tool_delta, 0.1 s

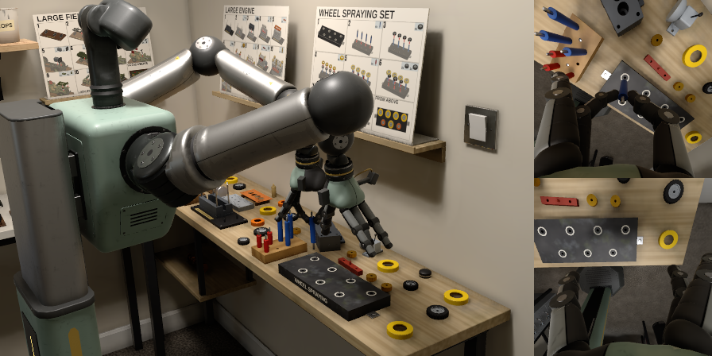R 147 543 1233, 10 99 5, 56 -1 -83, 126, tips 0 -76 145, 23 103 129, 0 74 147, -23 103 129. L 84 577 1452, 4 99 12, 90 1 -44, 8, tips 0 14 144, 23 -84 143, 0 -12 146, -23 -84 143. Base. Camera 718, -2 31 95, 100 5 0

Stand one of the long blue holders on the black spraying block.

R500500500t500500500i500499500r500499500 L498502512499500499492t500492496i500495496m500514494r500495496 B500500500
